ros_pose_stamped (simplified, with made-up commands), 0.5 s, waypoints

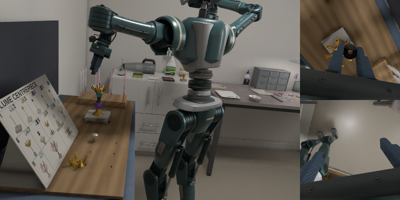R 313 -475 503, 0 0 -100, 0 -100 0, 110. L 329 409 285, 5 31 -95, 99 7 8, 23. Base. Camera -784 1070 548, 69 -66 -30, -66 -74 11
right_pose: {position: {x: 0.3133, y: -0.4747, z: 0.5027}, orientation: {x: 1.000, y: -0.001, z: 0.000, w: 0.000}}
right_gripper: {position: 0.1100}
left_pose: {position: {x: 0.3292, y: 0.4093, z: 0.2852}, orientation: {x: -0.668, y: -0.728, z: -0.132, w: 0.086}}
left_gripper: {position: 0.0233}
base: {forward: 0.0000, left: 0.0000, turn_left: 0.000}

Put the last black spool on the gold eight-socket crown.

right_pose: {position: {x: 0.3134, y: -0.4747, z: 0.5023}, orientation: {x: 1.000, y: -0.001, z: 0.001, w: 0.000}}
left_pose: {position: {x: 0.3204, y: 0.3758, z: 0.2585}, orientation: {x: -0.666, y: -0.726, z: -0.116, w: 0.127}}
left_gripper: {position: 0.0005}
base: {forward: -0.0003, left: 0.0002, turn_left: 0.000}
